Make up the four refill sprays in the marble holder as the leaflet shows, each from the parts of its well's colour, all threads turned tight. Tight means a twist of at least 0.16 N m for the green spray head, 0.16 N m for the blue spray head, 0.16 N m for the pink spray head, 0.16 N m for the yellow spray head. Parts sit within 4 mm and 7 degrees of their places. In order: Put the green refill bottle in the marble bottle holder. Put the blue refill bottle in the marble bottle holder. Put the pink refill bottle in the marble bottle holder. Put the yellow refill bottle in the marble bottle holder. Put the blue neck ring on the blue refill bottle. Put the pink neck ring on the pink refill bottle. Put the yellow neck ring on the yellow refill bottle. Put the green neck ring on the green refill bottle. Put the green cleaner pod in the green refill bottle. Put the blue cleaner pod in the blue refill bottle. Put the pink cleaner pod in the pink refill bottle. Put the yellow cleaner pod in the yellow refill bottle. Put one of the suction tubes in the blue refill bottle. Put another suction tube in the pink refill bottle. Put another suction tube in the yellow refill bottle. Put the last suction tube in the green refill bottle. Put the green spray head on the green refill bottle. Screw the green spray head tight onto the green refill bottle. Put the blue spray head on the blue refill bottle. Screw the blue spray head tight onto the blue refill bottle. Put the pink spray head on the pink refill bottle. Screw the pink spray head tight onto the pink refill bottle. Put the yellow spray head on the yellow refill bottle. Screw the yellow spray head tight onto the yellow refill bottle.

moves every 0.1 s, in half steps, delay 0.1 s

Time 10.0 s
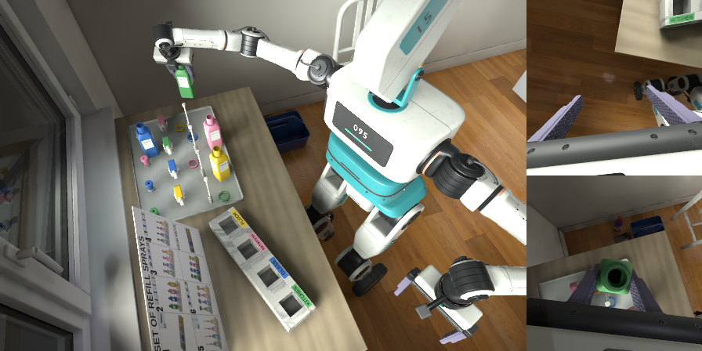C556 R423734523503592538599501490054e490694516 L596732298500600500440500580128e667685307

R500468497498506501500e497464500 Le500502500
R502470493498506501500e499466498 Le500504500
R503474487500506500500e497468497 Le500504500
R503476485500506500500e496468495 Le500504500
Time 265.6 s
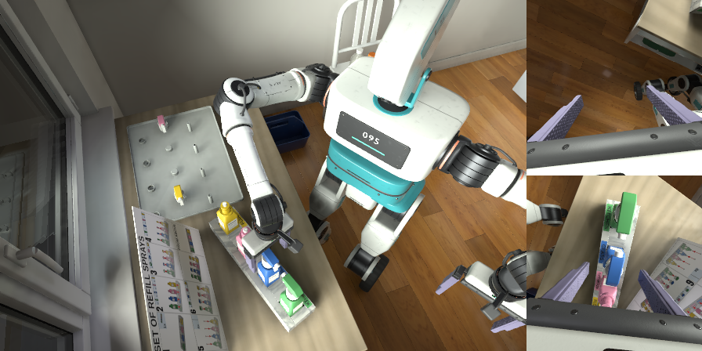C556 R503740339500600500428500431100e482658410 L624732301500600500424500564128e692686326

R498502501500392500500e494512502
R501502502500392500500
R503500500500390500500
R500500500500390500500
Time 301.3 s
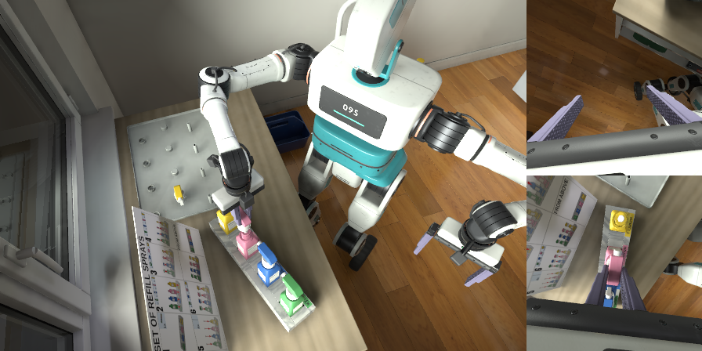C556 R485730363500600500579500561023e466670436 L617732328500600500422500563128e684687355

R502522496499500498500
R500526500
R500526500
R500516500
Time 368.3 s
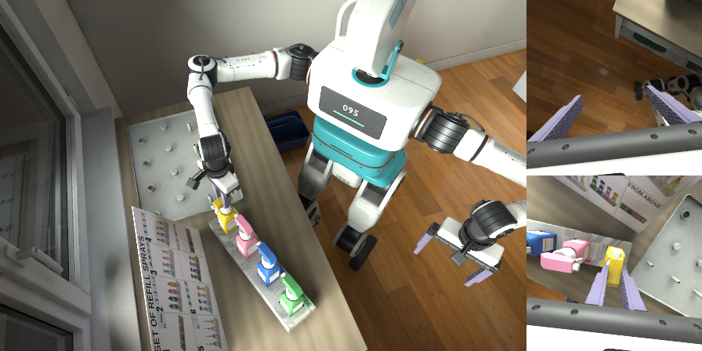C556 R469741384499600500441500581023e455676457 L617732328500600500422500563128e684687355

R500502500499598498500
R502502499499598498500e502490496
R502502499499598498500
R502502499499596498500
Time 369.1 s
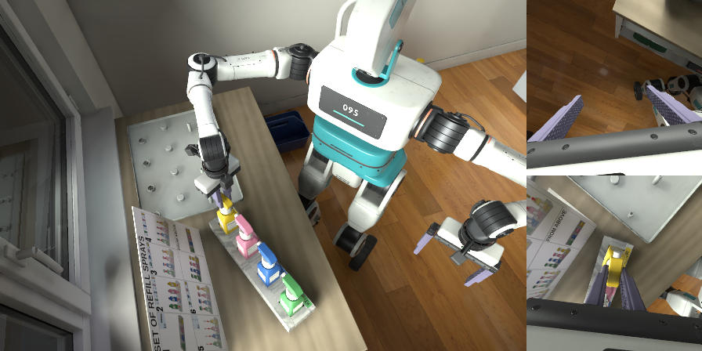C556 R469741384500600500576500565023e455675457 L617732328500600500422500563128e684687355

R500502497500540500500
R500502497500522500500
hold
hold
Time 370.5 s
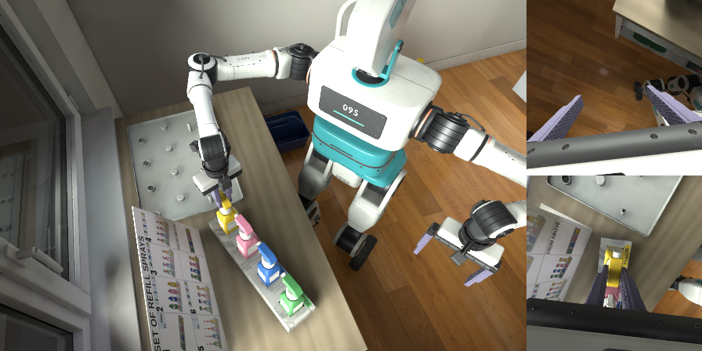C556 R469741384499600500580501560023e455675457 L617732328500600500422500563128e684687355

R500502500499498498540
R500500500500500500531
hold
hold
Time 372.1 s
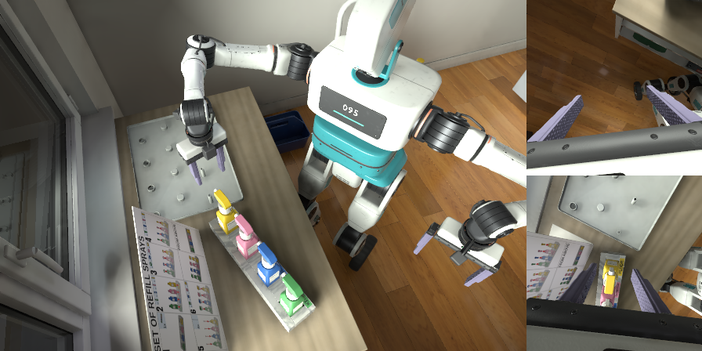C556 R458723399500600499580501560071e453669474 L617732328500600500422500563128e684687355

R480496529
hold
hold
hold
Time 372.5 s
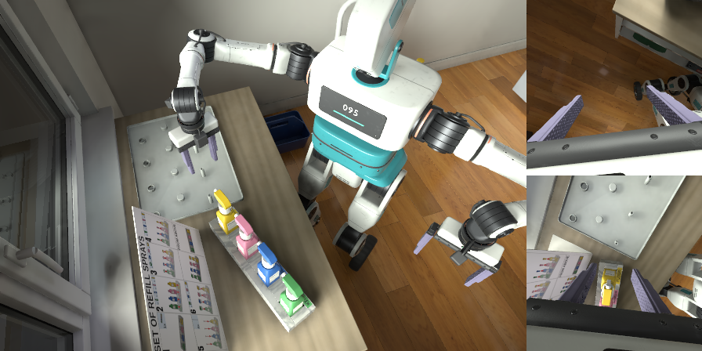C556 R453722406500600500580501560071e453670480 L617732328500600500422500563128e684687355

hold
hold
hold
hold
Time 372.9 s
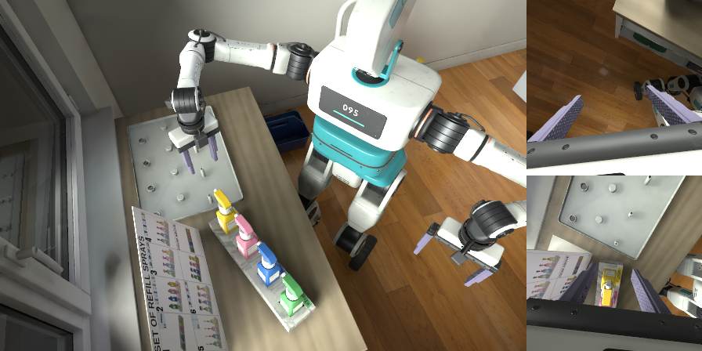C556 R453722406499600500580501560071e453670480 L617732328500600500422500563128e684687355

hold
hold
hold
hold
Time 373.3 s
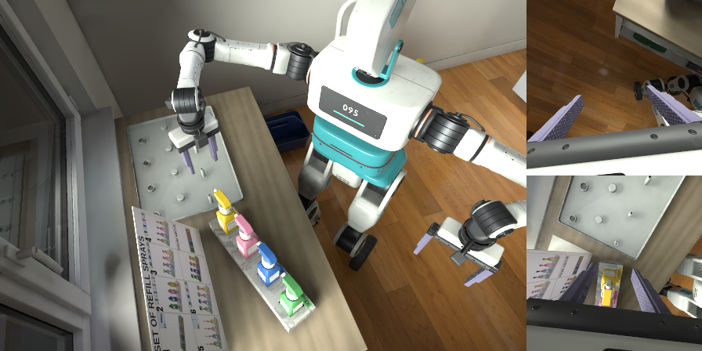C556 R453722406499600500580500560071e453670480 L617732328500600500422500563128e684687355

done
